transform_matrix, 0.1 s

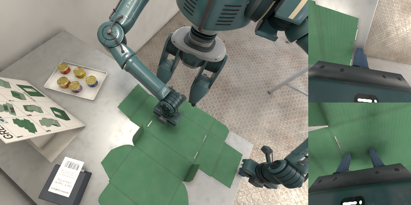R 409 28 15, 0 0 -100, 11 99 0, 55. L 455 426 12, 1 0 -100, 11 99 0, 0. Base. Camera 646 51 670, -41 -15 -90, -47 88 6
right matrix: -0.994 0.105 0.001 0.409 0.105 0.994 0.001 0.028 -0.001 0.001 -1.000 0.015; gripper: 0.055
left matrix: -0.994 0.109 0.007 0.455 0.109 0.994 0.004 0.426 -0.006 0.004 -1.000 0.012; gripper: 0.000
base: 0.000 0.000 0.000

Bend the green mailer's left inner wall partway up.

right matrix: -0.994 0.105 0.000 0.409 0.105 0.994 0.004 0.028 0.000 0.004 -1.000 0.002
left matrix: -0.994 0.109 0.005 0.457 0.109 0.994 0.002 0.417 -0.004 0.003 -1.000 0.011
